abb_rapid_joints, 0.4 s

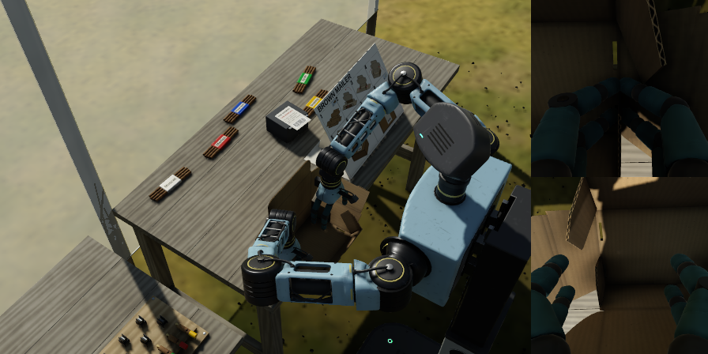R joints 100 29 -118 111 90 -65 -8, 402 -83 118, 0 0 -100, 4 100 0, 100, tips 19 -58 131, 19 58 131, -19 58 131, -19 -58 131. L joints 84 32 -115 98 84 -65 -24, 421 117 39, -7 0 -100, 5 100 0, 0, tips 19 6 130, 19 -6 130, -19 -7 131, -19 8 131. Torso joints 729. Base. Camera -124 867 1495, 42 -52 -75, -81 -58 -6
T_ROB_R: MoveAbsJ [99.8,29.5,-118.1,110.9,89.8,-65.4,-8.2], vmax, fine, tool0;
T_ROB_R: g_MoveTo 99.9;
T_ROB_R: Set_thumb [18.7,-57.9,130.9];
T_ROB_R: Set_index [18.6,58.3,131.2];
T_ROB_R: Set_middle [-18.6,57.9,131.2];
T_ROB_R: Set_ring [-18.6,-58.1,130.9];
T_ROB_L: MoveAbsJ [84.4,32.0,-115.0,98.4,84.1,-64.7,-24.5], vmax, fine, tool0;
T_ROB_L: g_MoveTo 0.0;
T_ROB_L: Set_thumb [18.7,6.5,130.2];
T_ROB_L: Set_index [18.6,-6.0,130.0];
T_ROB_L: Set_middle [-18.6,-7.0,130.9];
T_ROB_L: Set_ring [-18.6,7.5,131.1];
Set_torso [729.0];
Set_base [0.0,0.0,0.0];

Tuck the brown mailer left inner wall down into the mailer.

T_ROB_R: MoveAbsJ [99.9,30.4,-118.3,111.1,90.3,-65.8,-8.7], vmax, fine, tool0;
T_ROB_R: g_MoveTo 76.6;
T_ROB_R: Set_thumb [18.7,-45.9,130.9];
T_ROB_R: Set_index [18.6,46.3,131.2];
T_ROB_R: Set_middle [-18.6,46.9,131.2];
T_ROB_R: Set_ring [-18.6,-45.1,130.9];
T_ROB_L: MoveAbsJ [84.2,31.9,-115.1,98.1,84.2,-64.6,-24.7], vmax, fine, tool0;
T_ROB_L: g_MoveTo 0.1;
T_ROB_L: Set_thumb [18.7,-13.5,118.2];
T_ROB_L: Set_index [18.6,23.8,109.6];
T_ROB_L: Set_middle [-18.6,25.0,108.9];
T_ROB_L: Set_ring [-18.6,-24.5,109.1];
Set_base [0.1,0.0,0.0];
